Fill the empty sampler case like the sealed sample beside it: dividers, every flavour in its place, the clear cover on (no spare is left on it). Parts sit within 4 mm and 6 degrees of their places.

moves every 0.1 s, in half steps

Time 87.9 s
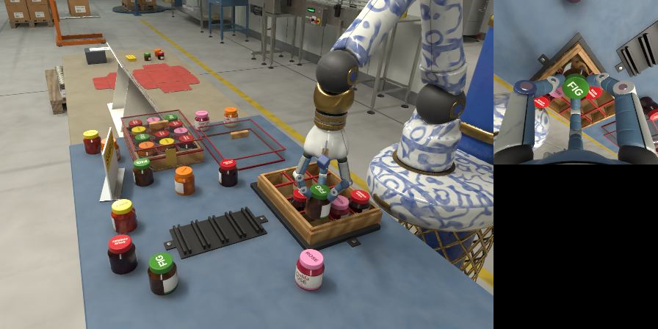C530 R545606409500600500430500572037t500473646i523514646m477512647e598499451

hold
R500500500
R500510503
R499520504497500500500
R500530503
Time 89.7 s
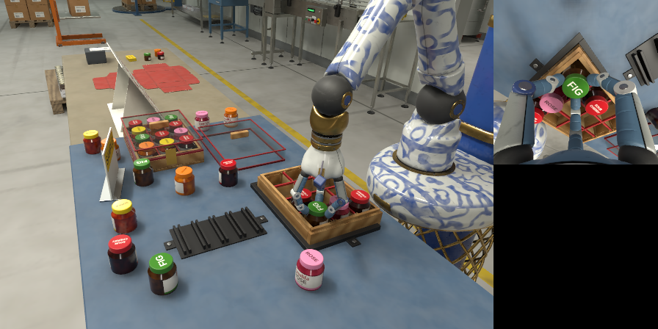C530 R545617410501600499430502572039t500472646i524514646m477513647e593502449

R497486500t500499500i501501500m498501500
R492468500499500501500t500498500i502501500m498501500
R477452501497504503500t500495500i505503500m494503500
R441454508493510507500t500493500i507503500m493504500
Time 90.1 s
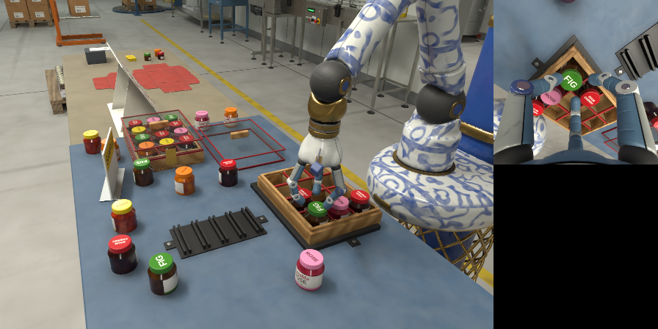C530 R541610409499600497432501573047t500468647i527516646m472515647e595501451

R401466513488516513500t500494500i506503500
R380480513487518518500
R377488513488518519500
R377494513488520519500
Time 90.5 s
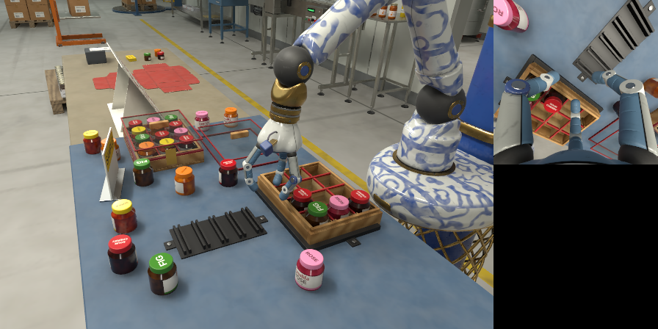C530 R515606412486598489442501581057t500463647i531519646m468518647e588504452

R376496511487520520500m500501500
R377496513488520522500
R376496514490520523500
R376498511490520523500
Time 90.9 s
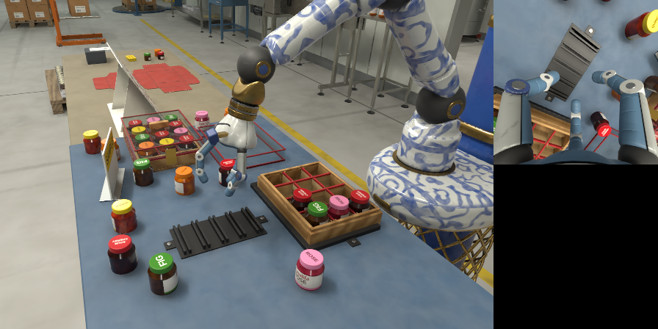C530 R489605414471594484454501589058t500463647i532519646m468519647e578511451

R376498511491520522500
R376498511493520523500e446550497
R374498510493520526500
R374498510493520526500
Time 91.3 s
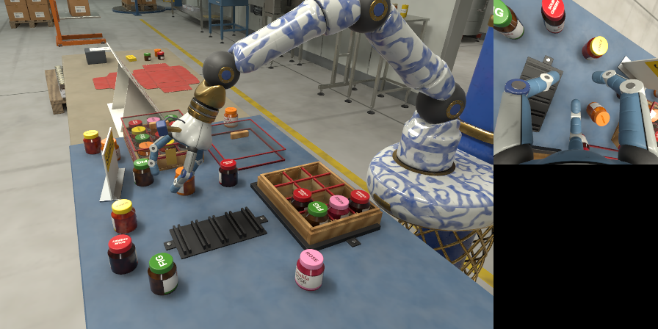C530 R462604417454588484468500595058t500463647i532519646m468519647e566522450

R379500508494520524500
R381504508495518523500
R391512506497516521500
R432528503496510516500
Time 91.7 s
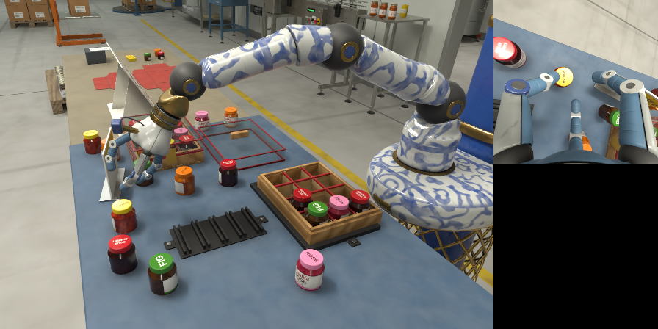C530 R440604419442581488479500598058t500463647i532519646m468519647e554540446

R473538500
R496530499
R501518499
R501508499
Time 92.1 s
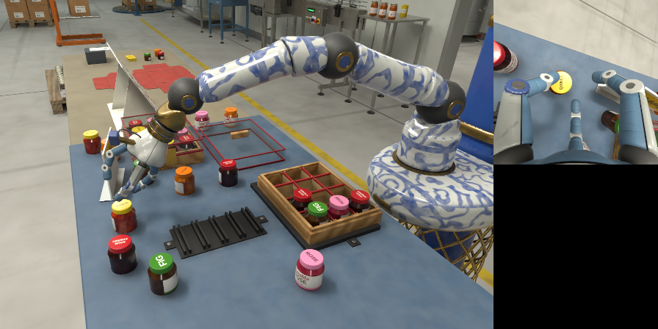C530 R437611418440579488481500598058t500463647i532519646m468519647e552545446

hold
R500500500
hold
Rt500488500i495497501m506496500
Rt500485501i496497501m504498501
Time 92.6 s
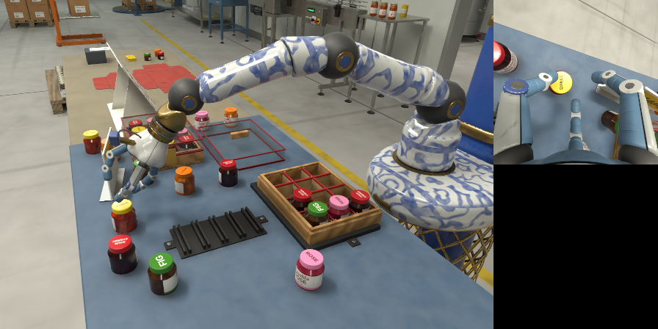C530 R437611418439579488481500598058t500458647i530518647m470517647e552545446

Rt500485501m504498502
Rt500488499i496497501m504498501
Rt500492499i496498501m505497500
Ri495497500m506496499
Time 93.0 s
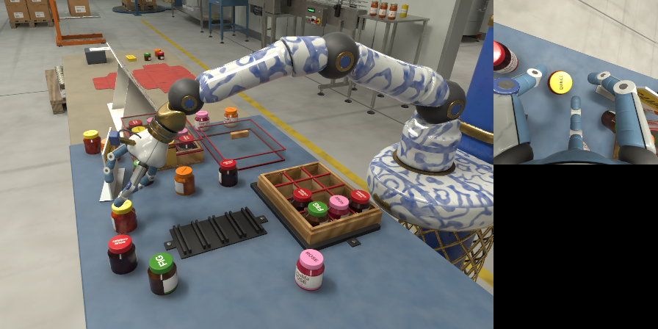C530 R437611418439579488480500598061t500443647i526515648m475515648e552545446

Ri494497500m506496499
Ri494497499m506496499
Ri494497499m506496499
Ri494496499m506497499
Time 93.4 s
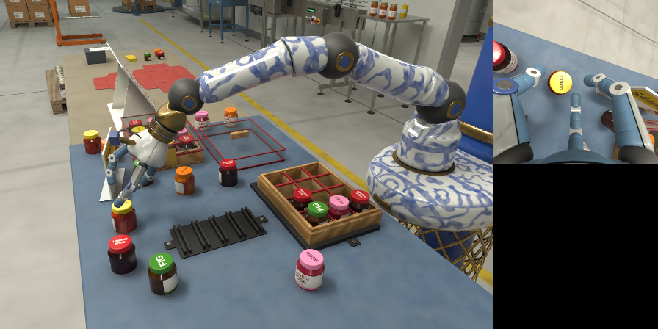C530 R437611418439579488480500598053t500442646i520512647m481511647e552545446

Ri495497499
hold
hold
R500518503
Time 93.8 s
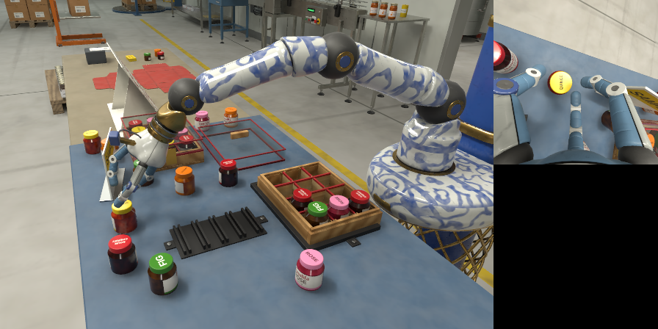C530 R437611418439578488480500598046t500442646i515509646m485509646e552545446

R499534504
R497540503
R500534503
R501522501
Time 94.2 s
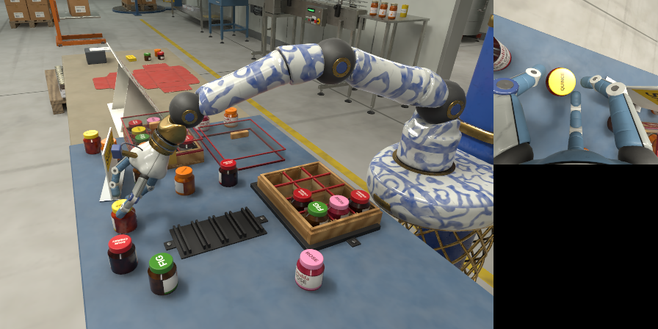C530 R436619419439579488481500598046t500442646i515509646m485509646e551548446

R500512500
hold
hold
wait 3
Rt500507500i496498500m504498500
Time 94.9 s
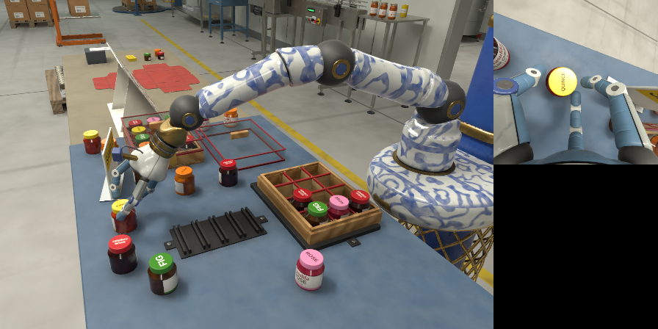C530 R436620419439579488481500598046t500442646i515509646m485509646e551549445

hold
Ri496498500m504497500
Rt500505500i496497500m504497500
Rt500505500i496497500m504497500
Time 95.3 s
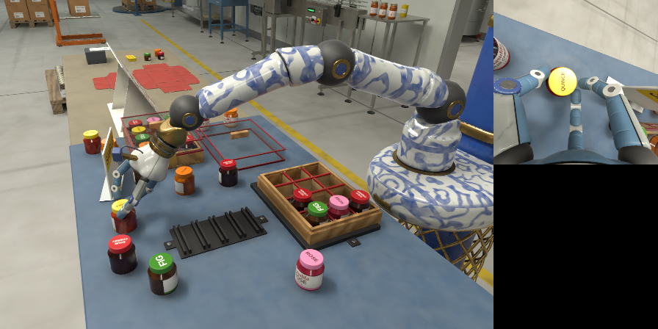C530 R436620419439579488481500598035t500449647i511506647m489506647e551549445

Rt500501500i496497500m504497500
Ri495498500m505497500
Rt500499500i499500500m505497500
Rt500505500i495497497m504497497
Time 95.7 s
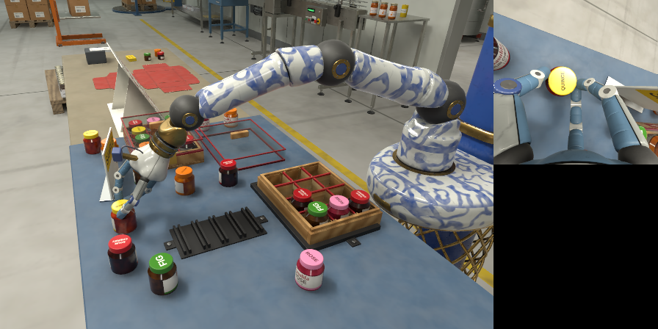C530 R436620419439579488481500598030t500448647i508505647m493504648e551549445

Rt500513499i488493491m512493491
Rt500520497i480489485m518489485
Rt500520497i480488485m519488485
R504488501500498500500t500520496i480488485m519488485
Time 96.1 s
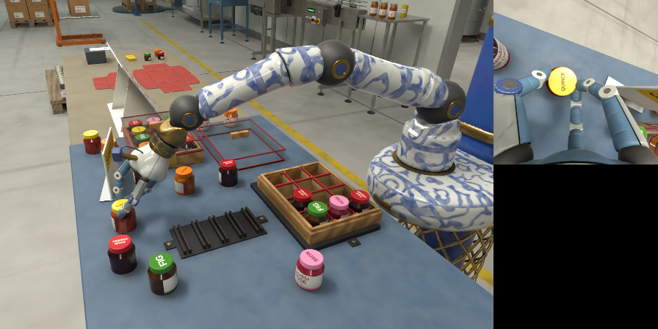C530 R436620419439579488481500598026t500451647i506504645m495504646e551549445

R513466504500492500500
R533452514500476500500
R561456526500452500500
R581468533500436497500
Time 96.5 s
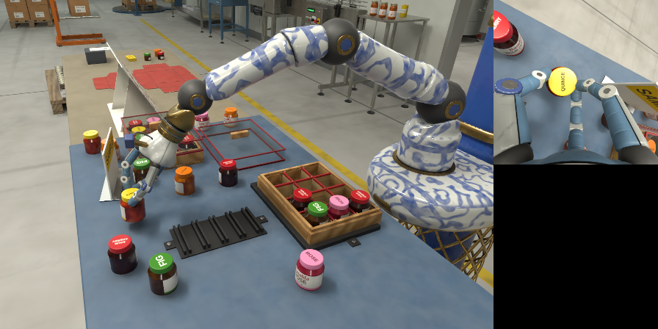C530 R441613421441578481468500595025t500451646i506504645m495504646e554537455

R588474531500428497500
R588480529499426499500
R588484529499426499500e520502624
R588484531499426499500
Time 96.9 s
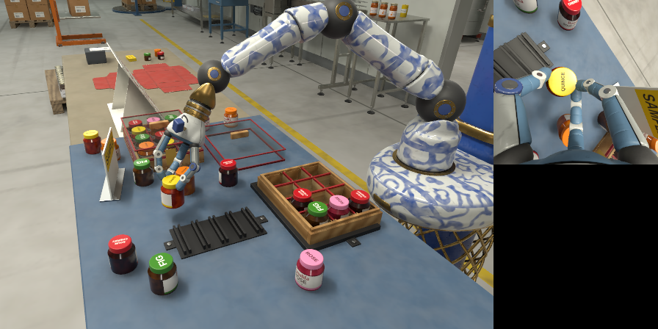C530 R462608427461579453422499562025t500451646i506504645m495504646e559530482

R585486532497426497500
R582488529497428497500
R578490528497428497500
R575490525500426497500
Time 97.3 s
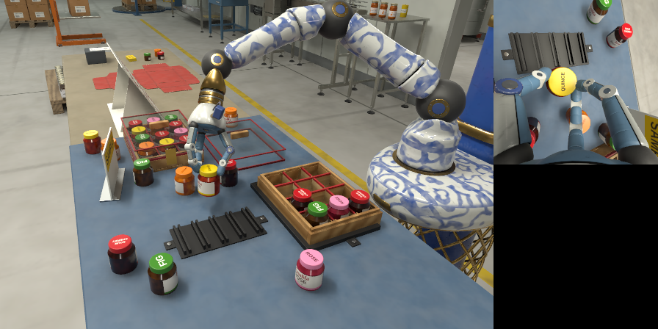C530 R480606433489579439401498515025t500451646i506504645m495504646e561534496

R570492524500426497500
R565492521500428497500
R563492520500428497500
R559492519500426497500
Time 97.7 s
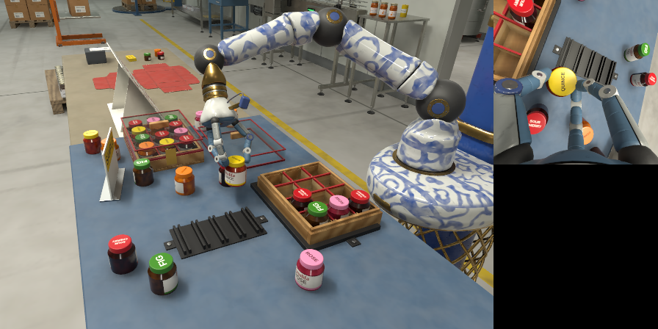C530 R495604438522579443407499463025t500451646i506504645m495504646e559539497

R556492516500426497500
R554492515500428497500
R553492513501428499500e480518471
R552492515501426499500
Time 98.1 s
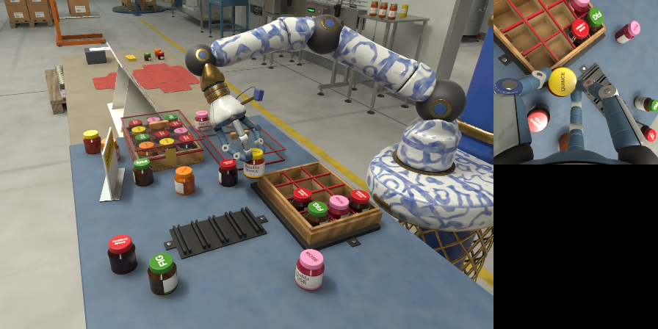C530 R508603442547579461438499421025t500451646i506504645m495504646e555543491

R549494512501428499500
R547494511501428499500
R547492511501428499500
R544492511503426497500
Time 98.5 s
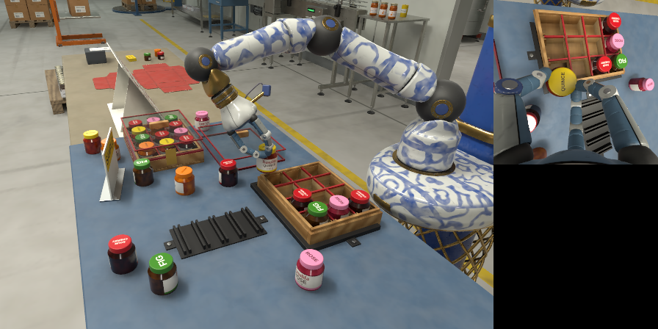C530 R518602446560580491486499401025t500451646i506504645m495504646e554542486

R543494509501428499500
R541494508501428499500e515456465
R540494509501428499500e522446464
R541492508501428499500e530444468
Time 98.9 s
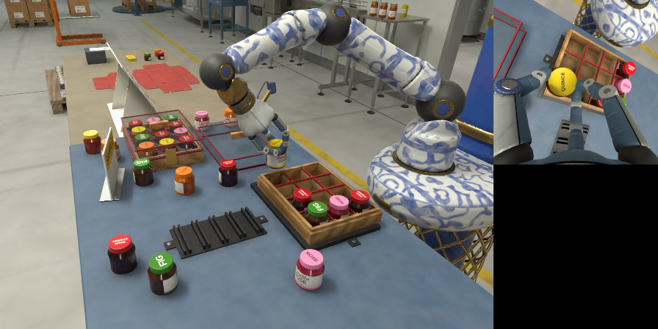C530 R527601449556579523539500408025t500451646i506504645m495504646e557533480

R541494508501430499500e534444474
R543494509501430501500
R543494509500430500500
R543494509500430500500
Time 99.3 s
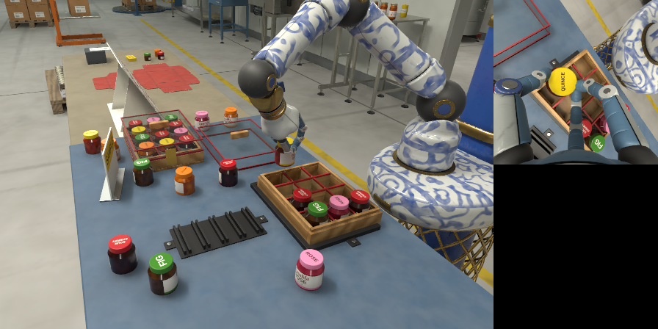C530 R534600451540579546576500435025t500451646i506504645m495504646e564522477

R543496509500430500500
R544498511500432500500e547458511
R542502511501434499500e547462513
R533512508501448499500e533476508
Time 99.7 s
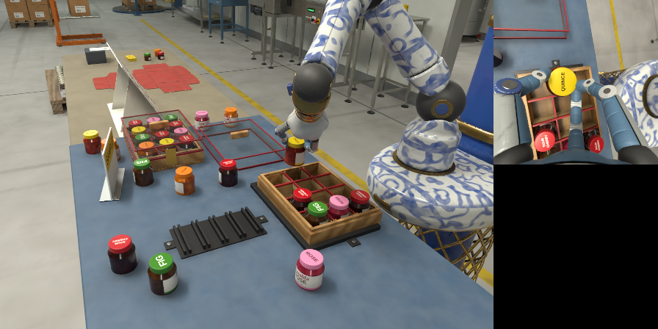C530 R543600454511579560598501481025t500451646i506504645m495504646e574513478

R517528502500474500500
R504532501
R500524500
R500510500
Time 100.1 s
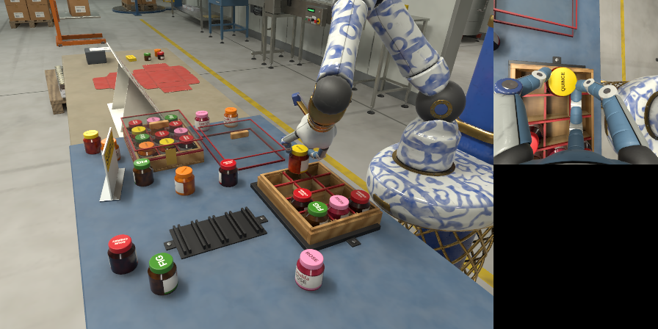C530 R546606455501579562600500499025t500451646i506504645m495504646e574513479

hold
hold
hold
R501508501496502502500
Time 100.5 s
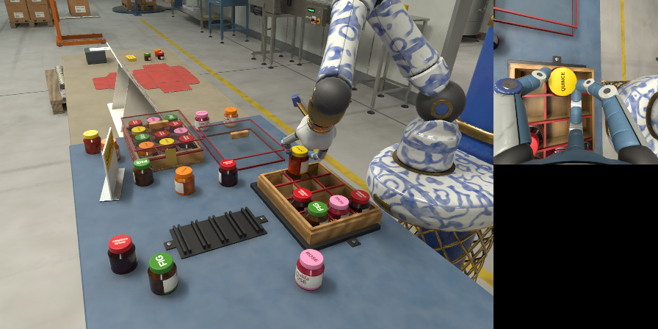C530 R546607455501579561600500498025t500451646i506504645m495504646e574513479

R501520501494504503500
R501530501
R500536500
R500536500
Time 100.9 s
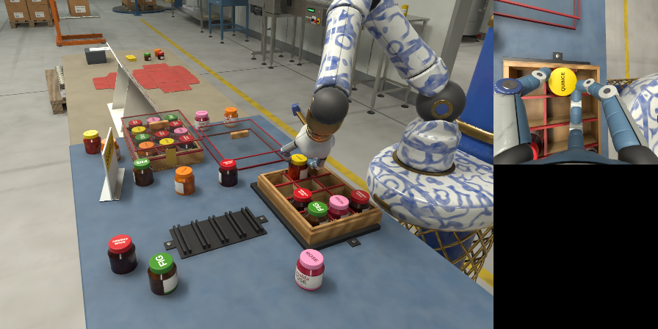C530 R546614455501580560600501496025t500451646i506504645m495504646e571516479

R500532500
R500522500
R500512500
hold
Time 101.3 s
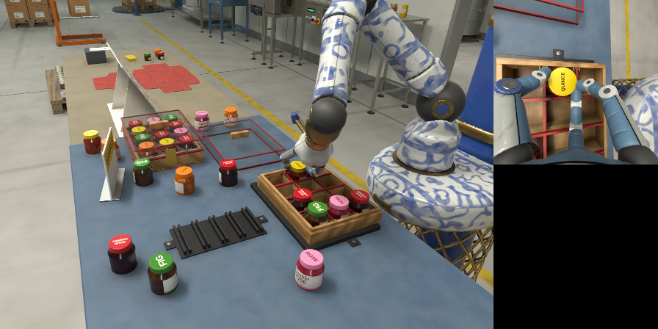C530 R546618455501580560600501496025t500451646i506504645m495504646e568519478

hold
hold
Rt500510499i490494494m510494494
R500496500t500499500i499500500m501500500
Ri501500500m499500500
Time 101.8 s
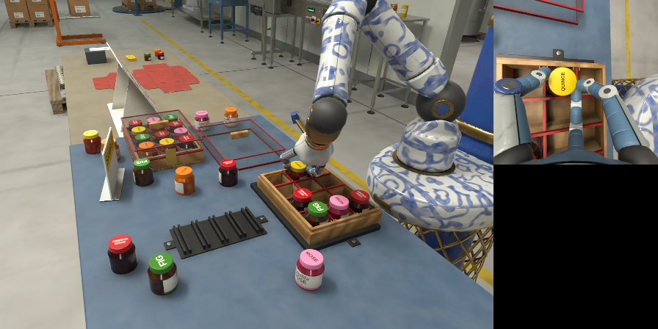C530 R546618455501580559600502497028t500450647i507504646m494505646e568518478

R500494500t500499500i501500500m499501500
R500492500t500499500i502501499m499501499
R500488500t500498500i502501499m498501499
R497470500497500500500t500492500i511506500m489506500e515488511
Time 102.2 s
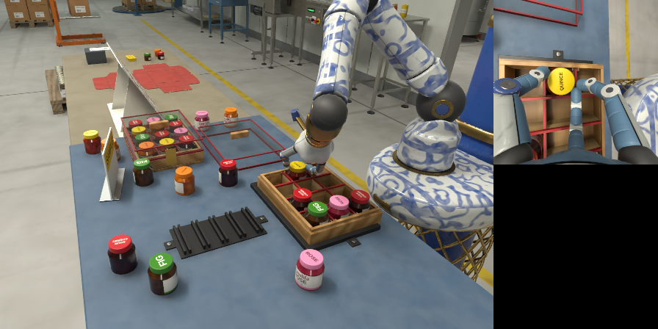C530 R546616455501580559600501497032t500447647i509505645m492506646e569517478

R489452501497504500500t500485500i521512501m479511501
R456448501490512502500t500484500i529516501m471516501
R419454497482522502500t500491500i526515501m473515501
R397468498475528504500t500499500m482510500
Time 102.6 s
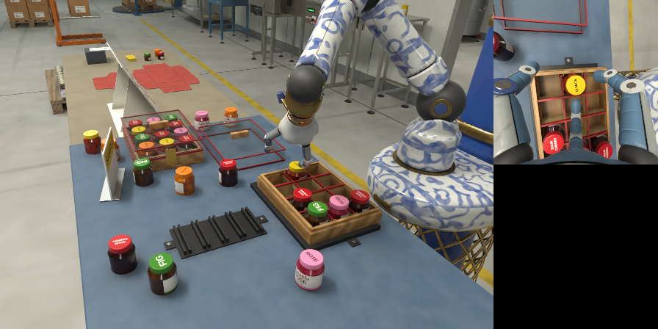C530 R534605454506586550599502485086t500432647i537521647m464521647e572515482

R391482498475528507500t500504500e471536523
R388490498475528510500t500505500e463544517
R385494498474530511500t500505500e461546510
R385498498474530514500t500504500e460546502
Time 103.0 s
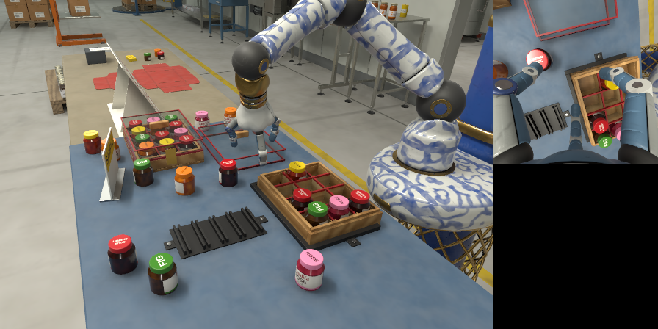C530 R510603453510595530593502463090t500437647i542524647m458524647e565524485

R387500497475530515500t500504500e460550496
R385500495477530517500t500505500e460554488
R388500495478530518500t500505500e461554481
R388500495478530518500t500505500
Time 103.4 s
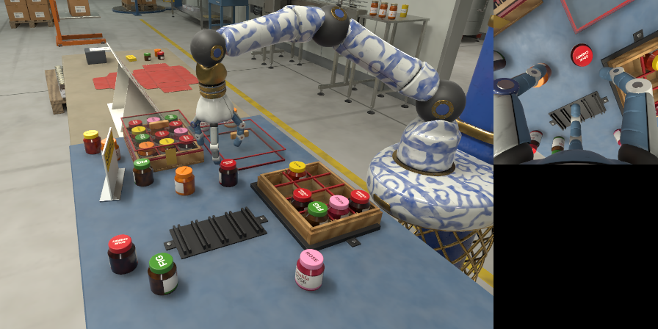C530 R486603452505599512582503443087t500443647i542524647m458524647e556536483

R391504495480528519500t500504500
R401512496482526519500t500504500
R420520495487522518500t500505500
R452530497t500505500
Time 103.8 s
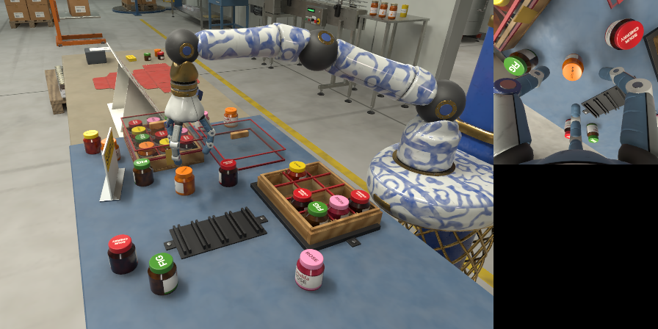C530 R467606451495600499570503429083t500448647i542524647m458524647e548548474

R481534497499504507500
R497526497
R500514500
R499506499500500500500
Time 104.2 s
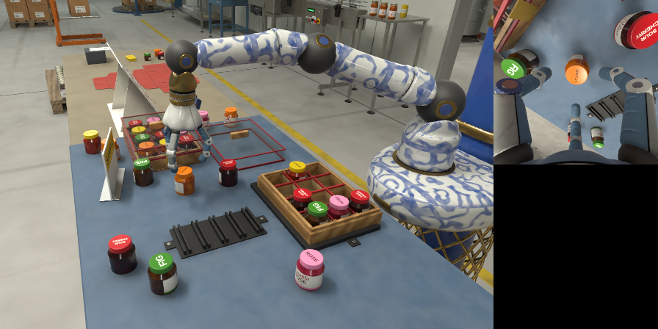C530 R466610450493600499570504428082t500451647i542524647m458524647e548550474

R500502500
hold
hold
R501518501t500503500i498499500m502499500
